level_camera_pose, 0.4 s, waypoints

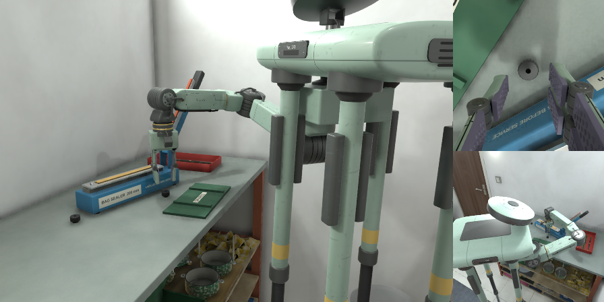R -195 366 1141, 0 100 0, -94 0 -34, 40. Base. Camera 436, 0 24 97, 100 -1 0
R451591535500600500406500466040 B500500500

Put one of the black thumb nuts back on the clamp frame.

R451602535499600500406500466040
